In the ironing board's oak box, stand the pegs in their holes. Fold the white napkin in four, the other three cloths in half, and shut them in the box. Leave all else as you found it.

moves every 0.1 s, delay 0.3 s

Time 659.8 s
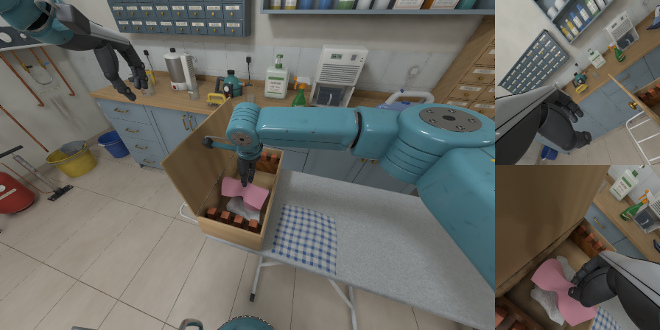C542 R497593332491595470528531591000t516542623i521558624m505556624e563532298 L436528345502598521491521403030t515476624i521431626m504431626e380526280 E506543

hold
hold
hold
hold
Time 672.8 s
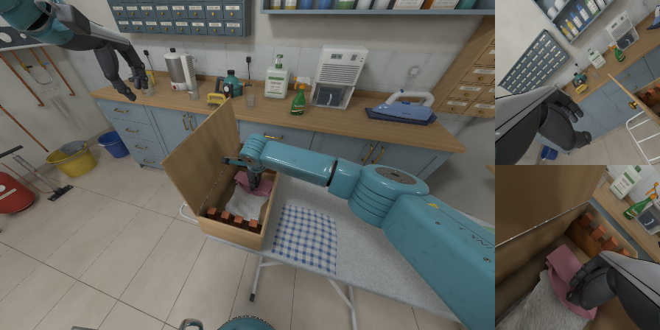C542 R504617349492597477529524593010t515534624i521560625m504560625e561558295 L436528345502598521491521403030t515476624i521431626m504431626e380526280 E506543

R501488500501500499500e503490502
R502483499502499499500t500499500m500501500
R503477497503499499500
R503474496504499499500t500498500i500501501
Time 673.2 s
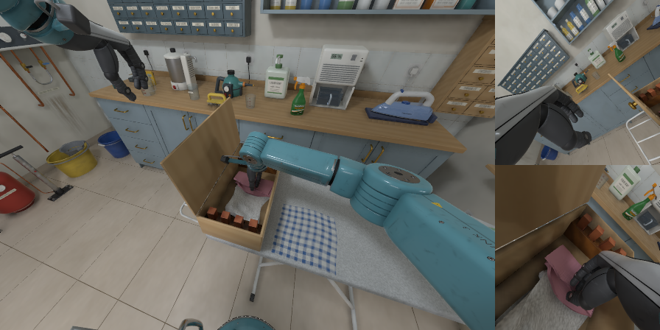C542 R504614348492597477529524593010t515534624i521560625m504560626e562556296 L436528345502598521491521403030t515476624i521431626m504431626e380526280 E506543

R503472496504498499500t500499500m500501500
R504472497504498499500t500498500i500502500m500501500
R506473495504498498500t500499500i500501500m500501500
R508474492505497498500t500498500i500502500m500502500
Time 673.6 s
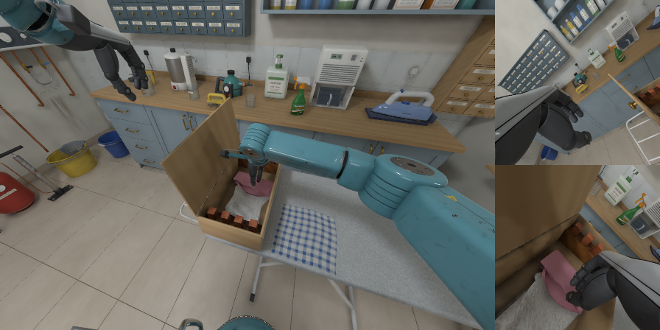C542 R505606348494598481528520594012t515533624i521560625m504560626e565552296 L436528345502598521491521403030t515476624i521431626m504431626e380526280 E506543

R510475489506496499500
R513476487506495499500t500498500i500502500m500502500e521486498
R514478486506495498500
R513480486506496498500m500501500
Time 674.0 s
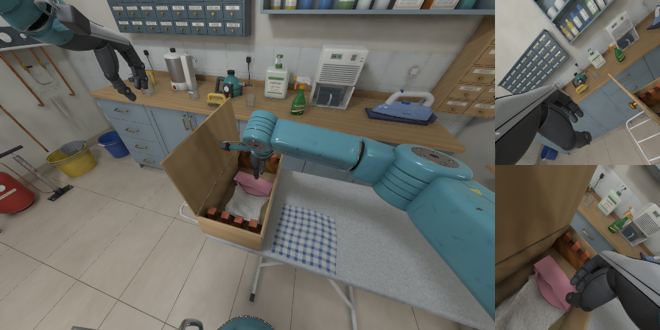C542 R508594345497599488525512596015t515532624i521562626m504562626e570547297 L436528345502598521491521403030t515476624i521431626m504431626e381526280 E506543

R509484490504497499500t500499500m500501500
R506490494502498499500
R502496497
R501499499500499500500
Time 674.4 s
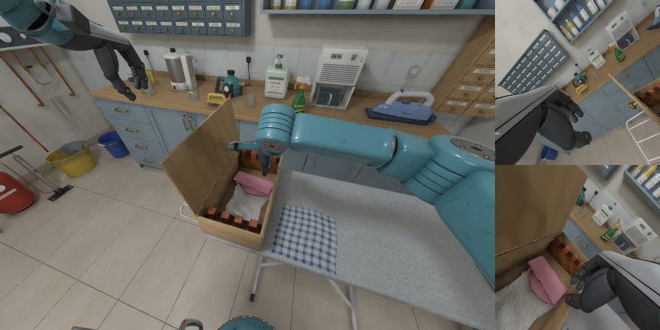C542 R514584340499600499518501598019t515530624i521564626m504564626e581542295 L436528345502598521491521403030t515476624i521431626m504431626e380526280 E506543

hold
R500500500500500500500
R499501501
R498504505499501500500
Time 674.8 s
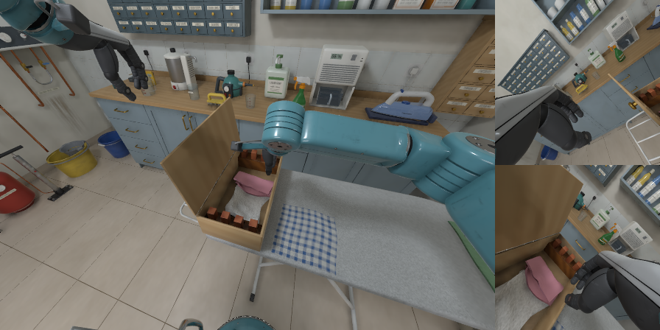C542 R515582338500600500516500599020t515529624i521564626m504564626e582541294 L436528345502598521491521403030t515476624i521431626m504431626e381526280 E506543

R497508510498502500500t500502500i500498500m500498500
R494514519496503501500t501505499i500496499m500498499
R491520527494504502500t500502500i500497500m500497500
R489524531493505502500t500503499i500497499m500498499
